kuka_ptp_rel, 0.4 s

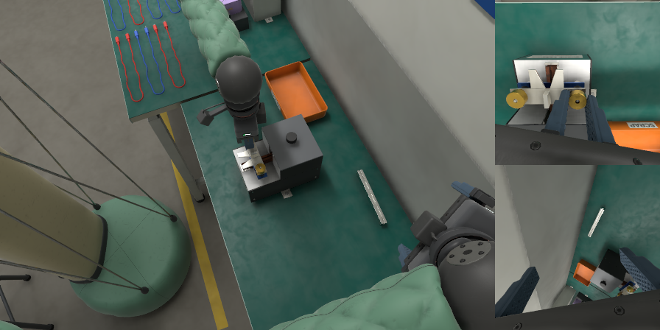R joints 38 29 -18 88 66 -91 66, 898 -269 329, 22 56 -80, -61 -56 -56, 110. L joints 49 32 -76 109 -126 92 75, 627 28 134, 0 0 -100, -4 100 0, 23. Torso joints 916. Base. Camera 666 -416 836, -6 47 -88, 99 -6 -10

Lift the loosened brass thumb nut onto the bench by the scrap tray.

L: PTP_REL {A1 -6.58, A2 -2.08, A3 8.27, A4 -0.09, A5 -4.29, A6 5.41, A7 41.76}
L: GRIP(0.2)
